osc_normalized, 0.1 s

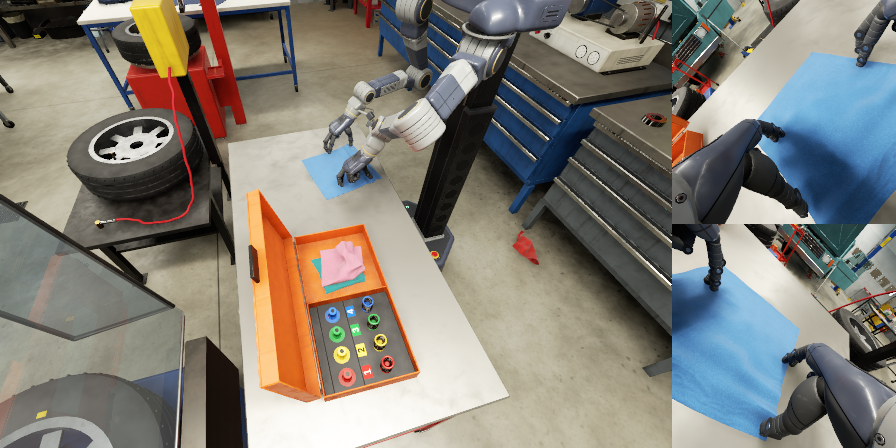R 374 -115 14, 2 1 -100, 98 20 2, 92, tips 17 -6 124, 24 100 126, 7 103 126, -10 41 66, -21 39 59. L 371 111 23, -15 2 -99, -98 12 15, 96, tips 15 9 124, 24 -104 125, 7 -104 125, -10 -41 66, -22 -39 59. Base. Camera 660 937 817, -15 -62 -77, -97 25 -1

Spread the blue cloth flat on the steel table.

[0.000, 0.000, 0.000, 0.000, 0.000, 0.000, -0.93, 0.000, 0.000, 0.000, 0.000, 0.006, -0.003, 0.000, 0.000, 0.000, 0.000, 0.000, 0.000, 0.000, 0.000, 0.000, 0.018, 0.001, 0.001, 0.000, 0.000, 0.000, -1.00, 0.000, 0.000, 0.000, 0.000, 0.000, 0.000, 0.000, 0.006, 0.002, 0.000, 0.000, 0.000, 0.000, 0.000, 0.000, 0.000, 0.000, 0.000]
